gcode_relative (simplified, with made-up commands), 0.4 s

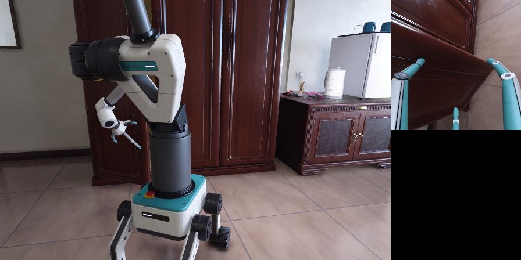R -420 -466 445, -80 -9 -59, 60 -8 -80, 175, tips 0 -96 200, 83 48 200, -83 48 200. Base. Camera 862 397 906, -91 -31 -27, -32 95 0

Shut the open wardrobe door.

G91 G1 X-96.9 Y-6.0 Z-1.5 A-0.1 B1.1 C3.4 S174.9
